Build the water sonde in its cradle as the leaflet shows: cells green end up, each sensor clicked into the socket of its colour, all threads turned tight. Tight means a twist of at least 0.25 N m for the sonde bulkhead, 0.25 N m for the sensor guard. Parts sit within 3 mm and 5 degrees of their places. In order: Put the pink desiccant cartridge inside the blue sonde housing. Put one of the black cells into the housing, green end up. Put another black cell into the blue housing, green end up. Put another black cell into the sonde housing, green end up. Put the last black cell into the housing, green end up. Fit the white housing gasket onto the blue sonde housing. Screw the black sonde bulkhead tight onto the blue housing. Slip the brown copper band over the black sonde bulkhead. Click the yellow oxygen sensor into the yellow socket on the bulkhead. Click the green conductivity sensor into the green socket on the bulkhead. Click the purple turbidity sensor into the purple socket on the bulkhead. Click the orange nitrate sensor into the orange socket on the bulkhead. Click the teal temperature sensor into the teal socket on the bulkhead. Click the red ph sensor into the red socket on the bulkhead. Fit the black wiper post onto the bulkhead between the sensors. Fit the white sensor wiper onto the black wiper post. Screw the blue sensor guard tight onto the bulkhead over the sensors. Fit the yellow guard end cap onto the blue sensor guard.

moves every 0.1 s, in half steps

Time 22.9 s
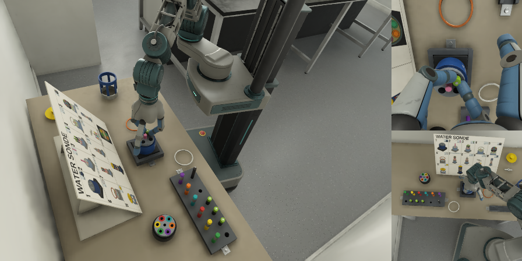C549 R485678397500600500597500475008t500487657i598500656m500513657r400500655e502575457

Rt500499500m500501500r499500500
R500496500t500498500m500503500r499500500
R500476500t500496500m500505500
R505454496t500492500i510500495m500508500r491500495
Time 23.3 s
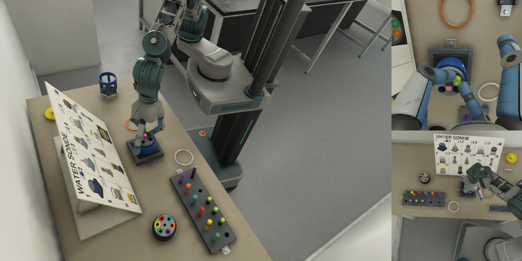C549 R485676397500600500597500475014t500484657i598500656m500516658r399500655e502574457

R524448475i515500491m500507500r487500492
R546458451t500496500i515500491m500505500r488500492e516502479
R569474423i514500490m500502500r485500489
R585486405500502500500i511500492r488500490
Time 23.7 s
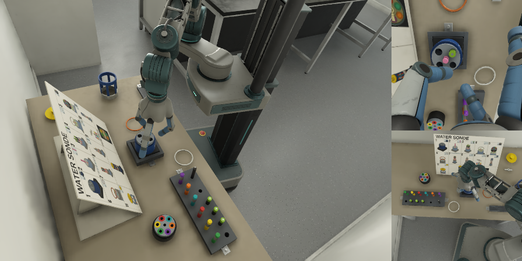C549 R494666388500600500597500475027t500477657i613500647m500523657r386500647e506574453

R591496397i509500494
R594502396500502500500i506500496r495500495
R594506399i505500496e528546409
R594510399
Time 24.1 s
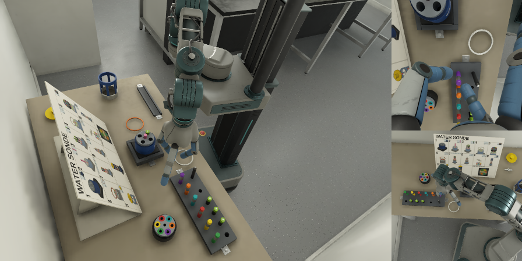C549 R514666365500600500596500473027t500477657i622500640m500523657r377500639e511581434

R593516398498502499500
R593518398
R593522398
R593526401e551552400
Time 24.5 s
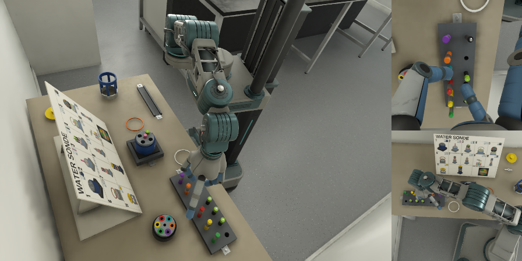C549 R534670344500600501596500472027t500477657i624500638m500523657r376500639e519591412

R588534405497502501500e555558407
R580540414
R559546435
R535552461498500499500
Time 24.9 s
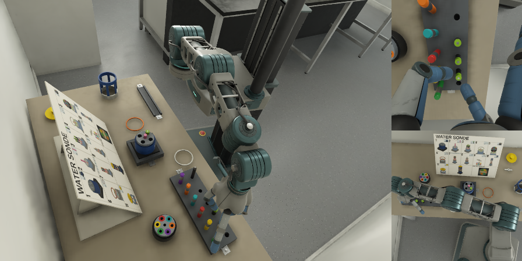C549 R552679326500600501596500471026t500477657i624500638m500523657r376500639e531603394

R514554483
R503550495
R500532500
hold
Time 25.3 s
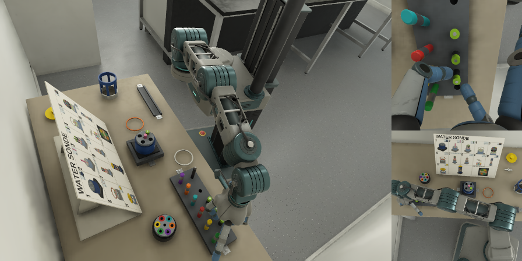C549 R554688323500600500596500471026t500477657i624500638m500523657r376500639e533608391

hold
hold
hold
R500502500
hold
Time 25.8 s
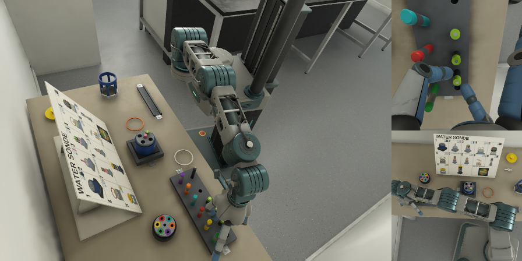C549 R553689323500600500596500471026t500477657i624500638m500523657r376500639e533608391

hold
hold
Rt500504500m500495500
hold
Rm500495500
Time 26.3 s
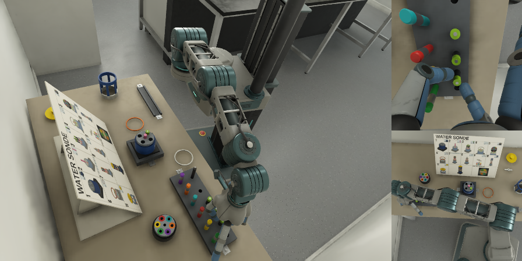C549 R553689323500600500596500471021t500480657i624500638m500520658r376500639e533608391

Rt500504500m500495500
Rt500504501m500495500
Rt500504500m500495500
Rt500505500m500495500
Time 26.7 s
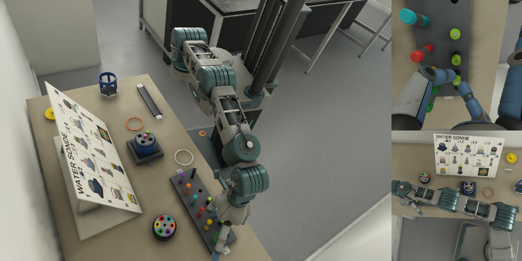C549 R553689323500600500596500471012t500484658i624500638m500515658r376500639e533608391

Rt500504498m500494497
Rt500510494i498500502m500483490r502500502
Rt500517490i494500505m500473482r506500505
R499484502t500519488i493500506m500471480r507500506
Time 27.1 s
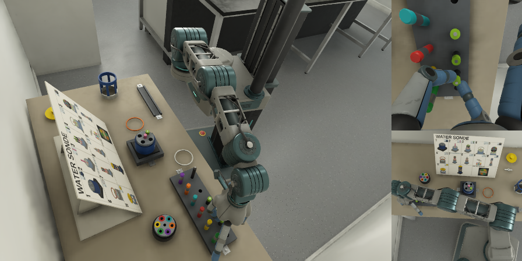C549 R553689323500600500596500471008t500486657i621500641m500513657r379500641e533608391

R499456502i493500506r507500506
R488434511t500518489i493500505r507500505e488468518
R469420530i493500505r507500505e473460537
R444422549i493500505r507500505
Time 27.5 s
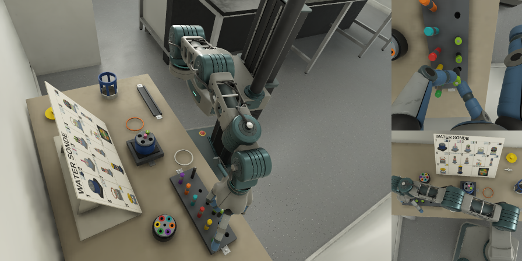C549 R549674328500600499596499471008t500487656i612500648m500513657r388500648e530601395

R426432566500498500500i493500505r507500505
R414446578i493500505r507500505
R408456583
R407466585t500517490i498500501r501500501
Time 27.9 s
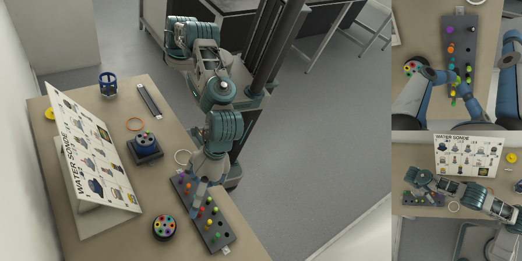C549 R530663344500600499596499472008t500487656i606500652m500513657r395500653e518590413

R407472585503498499500i502500499r497500498e453462587
R406478587e458468583
R405482588i500500499
R406486587502498501500i501500499
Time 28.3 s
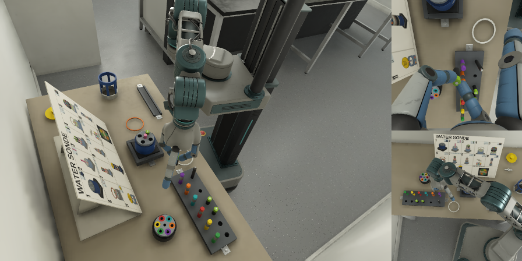C549 R510658362501600499596499473008t500486656i607500652m500513657r392500651e509581432

R406492587
R407496585i496500502
R408502583
R417514573e478490552
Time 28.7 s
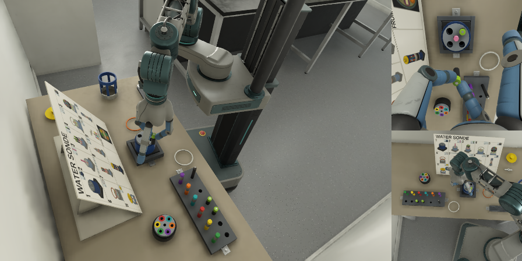C549 R489658380500600499597500474008t500486656i604500653m500513657r391500651e503574448

R436524558i495500502e485502538
R459534538502498501500
R482540517i495500502
R496534502
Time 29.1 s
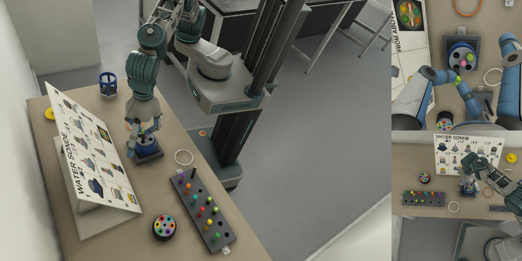C549 R482666387500600500597500475008t500486656i599500655m500513657r391500651e500576453

R500516500
hold
R500500500
hold
R498502499
R500506500
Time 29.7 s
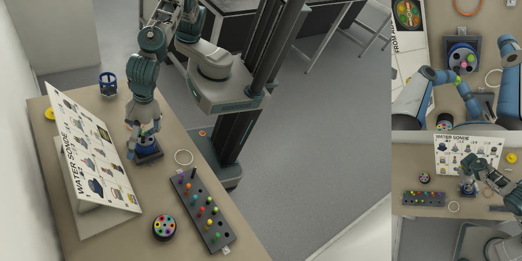C549 R482667387500600500597500475008t500486656i598500655m500513657r391500651e500576452

R501510498
R501512498
R500512500
R500510500
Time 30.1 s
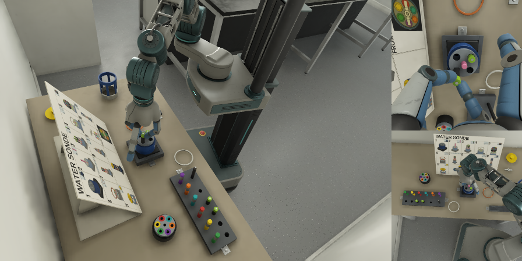C549 R482670387500600500597500475008t500486656i598500655m500513657r391500651e500577451

R500510500
R498510499
R498512499
R500512500t500517491m500471480
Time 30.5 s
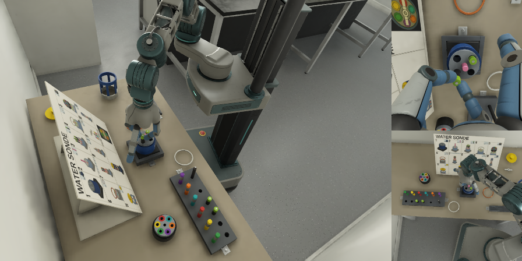C549 R482672387500600500597500475008t500486656i598500655m500513657r391500651e500578450

R500512500
R500510500
R500510500
R500510500
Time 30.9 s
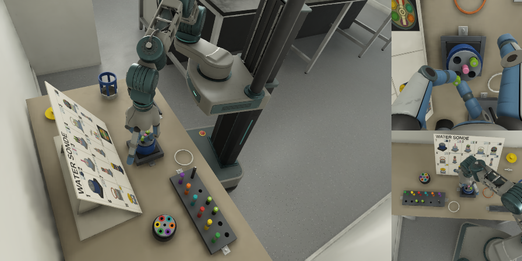C549 R482675387500600500597500475008t500486657i598500655m500513657r391500651e500579450

R500512500
R500512500
R500510500
R499508502
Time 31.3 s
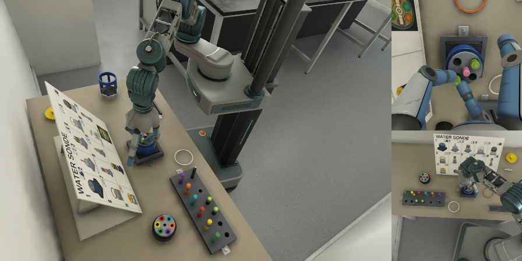C549 R482677387500600500597500475008t500486657i598500655m500513657r391500651e499580449

hold
R500502500
hold
hold
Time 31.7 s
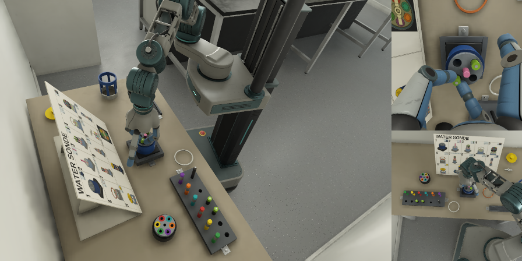C549 R482678387500600500597500475008t500486657i598500655m500512657r391500651e499580449

hold
hold
hold
hold
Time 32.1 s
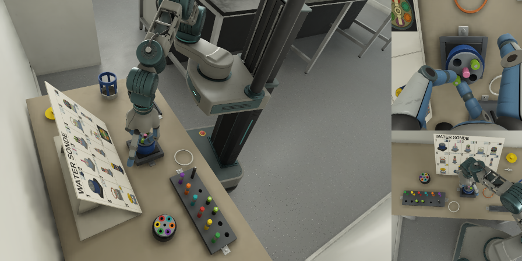C549 R482678387500600500597500475008t500486657i598500655m500512657r391500651e499580449

Rt500510495m500483490
Rt500501499m500498499
Rt500498500m500502500
R500496500t500496500m500504500
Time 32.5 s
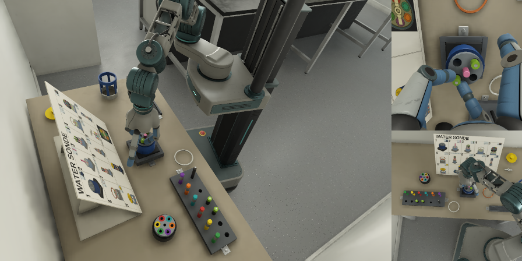C549 R482678387500600500597500475011t500484657i598500655m500514657r391500651e499580449

R500476500t500493500i506500497m500508500r496500497
R505452496t500492500i514500492m500509500r493500495e507484514
R526448479t500496500i515500491m500506500r490500492e513490502
R552458457500502500500i518500488r490500492
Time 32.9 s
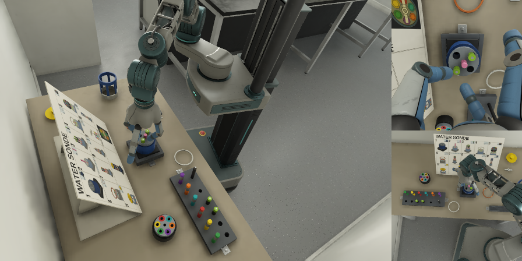C549 R484670385500600500597500475027t500477657i608500650m500522657r386500647e501578450

R580474432500504500500i514500490r491500492
R597486417500506500500i511500492
R605498411500506500500i506500495r496500496
R607506409501506498500i503500497e532538421
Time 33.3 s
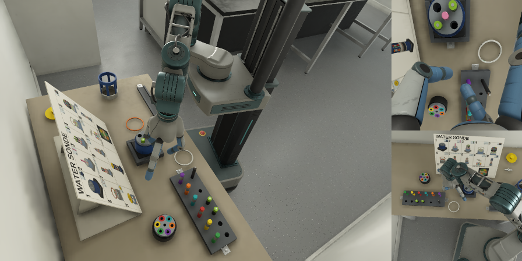C549 R504666369500600500596500471026t500478657i623500639m500522657r377500639e507580438

R605512411500506500500
R604518413498506499500
R604522413498504499500
R604528413498504499500
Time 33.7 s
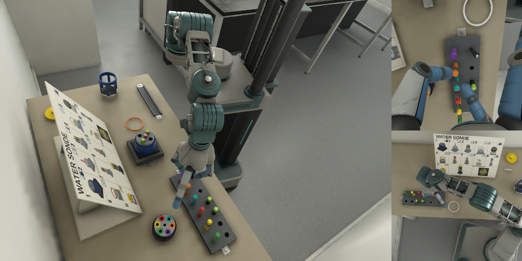C549 R527669350500600501594500467026t500478657i624500638m500522657r376500638e515589419

R600534415498506499500
R592542424
R568550444497502501500e542552439
R542556465497502501500
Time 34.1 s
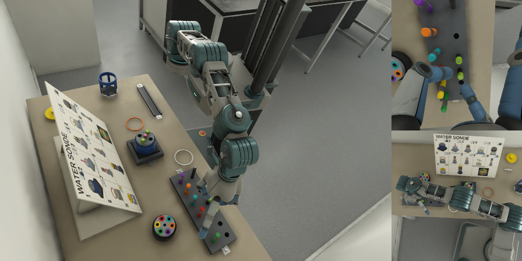C549 R545677335500600501593500464026t500478657i624500638m500522657r376500638e526600402

R517558485
R502554497
R497532501
hold
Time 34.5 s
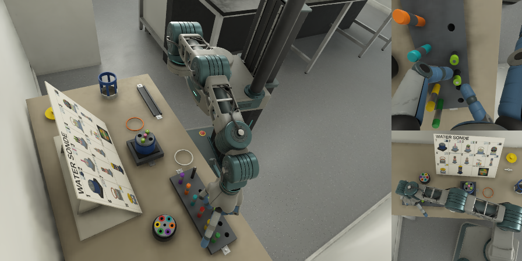C549 R548689332500600500593500463026t500478657i624500638m500522657r376500638e528605399

hold
hold
Rt500504500m500496500
hold
R502500501m500496500
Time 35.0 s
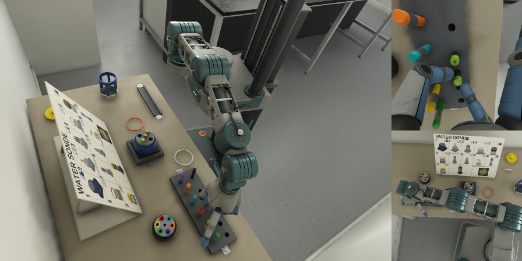C549 R548689332500600500593500463021t500480657i624500638m500520657r376500638e528605399

Rt500504500m500496500
Rt500504500m500496500
Rm500496500
Rt500504500m500495500
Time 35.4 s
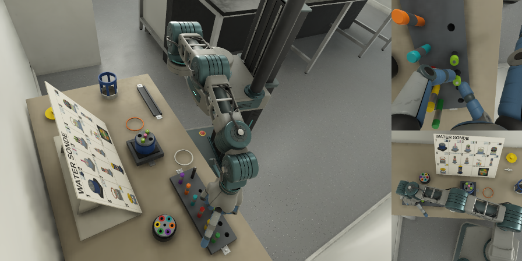C549 R548689332500600500593500463013t500484657i624500638m500516657r376500638e528605399

Rt500504500m500495500
Rt500503498m500494497r501500501
Rt500510494i497500503m500483490r503500503
Rt500517489i494500506m500473481r506500505
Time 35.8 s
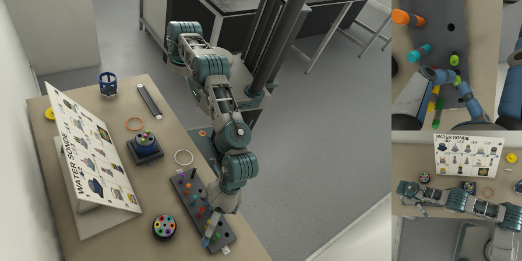C549 R548689332500600500593500463009t500486657i623500639m500514657r378500639e528605399

Rt500518489i493500506m500473481r507500506
R500494500t500518489i492500506m500473482r507500505
R500472500500502500500i493500506r507500505
R495444504500504500500i493500505r507500505
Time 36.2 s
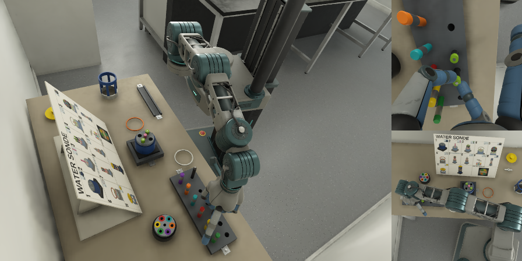C549 R548686332500600500593500463008t500487656i615500646m500513657r385500645e528604399

R478426519500516500500i493500505r507500505
R459420538500530500500i494500504r507500505e472456544
R437426557500542500500i494500504r507500504
R421438570503548499500t500517490r507500504
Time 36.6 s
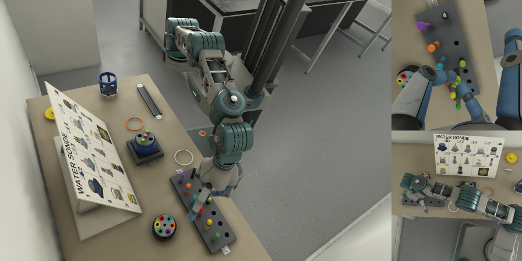C549 R538669341500600499581499441008t500487656i607500651m500513657r394500651e522594409

R411450578503552499500i497500502r508500504
R409462582503556499500
R408470583502558501500r506500503
R408474583500558500500e465466583
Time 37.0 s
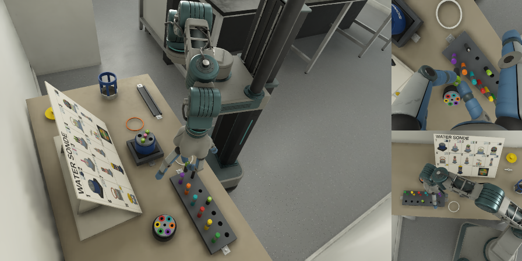C549 R518661358500600499550499413008t500487656i605500653m500513657r401500655e513583427

R406478582501558498500e465472583
R405482584503558499500e470474576
R405490584503556499500
R407494585502554501500
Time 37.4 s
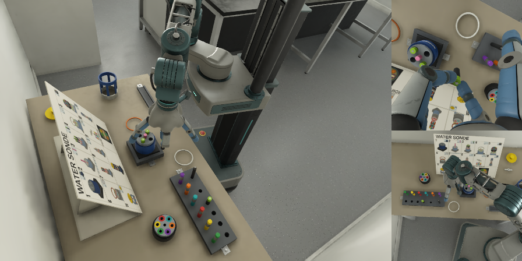C549 R497658376500600500509499400008t500487656i605500653m500513657r402500655e506577445

R408500583500550500500
R412508577500544500500
R428520563503534499500
R448530547503526499500
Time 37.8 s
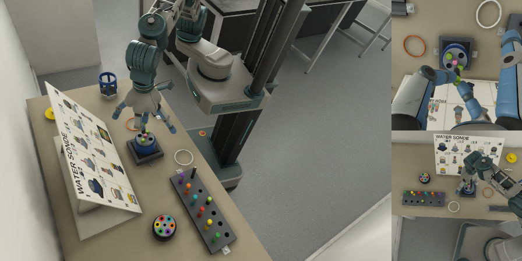C549 R480661392500600500478500402008t500487656i605500653m500513657r402500655e501573457

R472538525500516500500
R490538508e498518499
R500524500
hold
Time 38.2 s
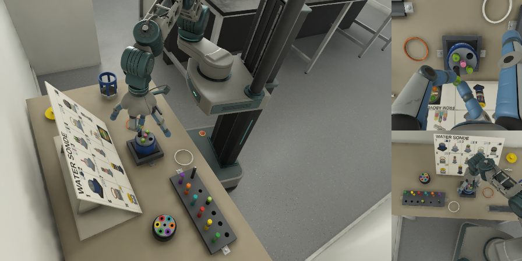C549 R478667394501600500474500404008t500487656i605500653m500513657r402500655e500576457

hold
R500500500
hold
R500504500
R500508500
R499512502
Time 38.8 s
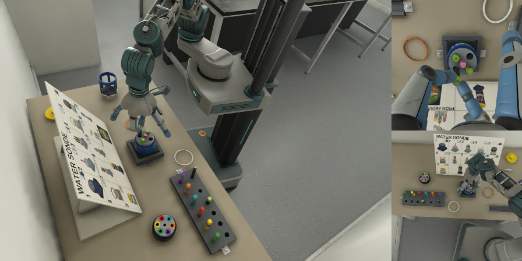C549 R478668394500600500474500403008t500487656i605500653m500513657r402500655e500576457

R499512502
R500512500
R500512500
R500510500
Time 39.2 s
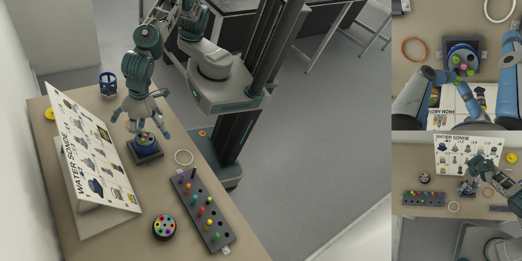C549 R478670394500600500474500403008t500487656i605500653m500513657r402500655e500577457

R501510503
R502512501
R500512500
R500510500
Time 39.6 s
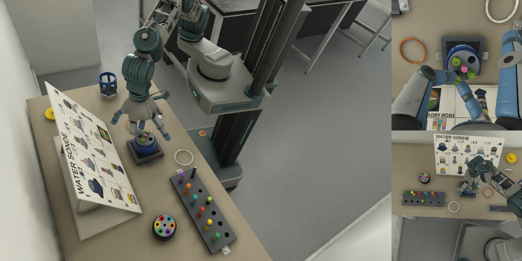C549 R478673394500600500474500403008t500487656i605500653m500513657r402500655e500578456

R499510502
R500512500
R500512500
R500510500
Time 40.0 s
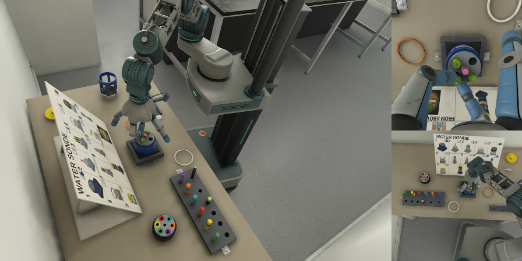C549 R478675394500600500474500403008t500487656i605500653m500513657r402500655e499579455

R500510500
R500512500
R500508500
hold
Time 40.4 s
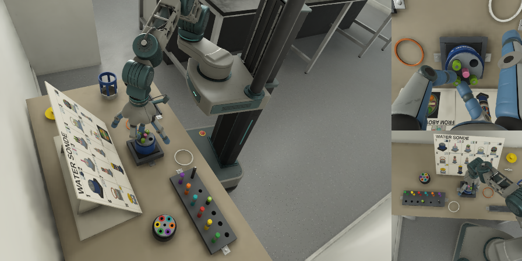C549 R478678394500600500474500403008t500487656i605500653m500513657r402500655e499580455

R500500500
hold
Rt500516491i501500499m500474483
Rt500508496m500487493
Rt500499500i500500501m500501500
Rt500498500m500502500
Rt500496500m500504500
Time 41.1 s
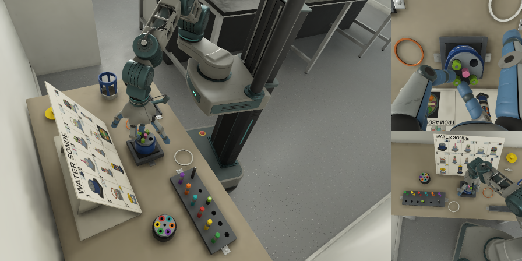C549 R478678394500600500474500403012t500485657i605500653m500515657r402500655e499580455

R500484500t500494500i506500496m500507500r491500496
R500460500t500493500i511500492m500508500r485500492
R516448486500498500500t500496501i509500493m500506501r485500491
R541454467502496501500t500498501i512500490r486500490
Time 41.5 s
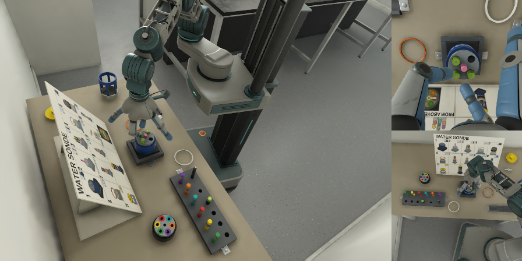C549 R479671393500600499474499403025t500478657i613500647m500522657r390500650e500577456

R568468444502494501500i510500492m500500501r488500490e524502470
R591482426500492500500i509500493r490500492e528512454
R602494416500490500500e530524439
R607502412500488500500i502500498
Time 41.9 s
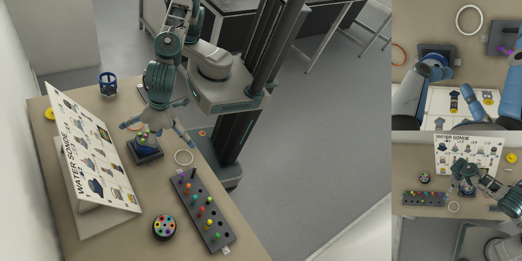C549 R497666378500600500480500402026t500478658i623500639m500522658r378500640e506579447

R607510412500488500500m500500499r498500498
R605514416500488500500
R603520414498488499500
R603526414498488499500
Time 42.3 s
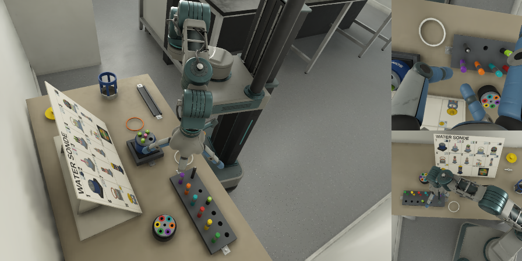C549 R520669360500600501489501401026t500478658i624500638m500522657r376500638e513586429

R599532417498490499500e540550416
R596538422498492499500e543554418
R576546438498492499500e537550431
R551554459
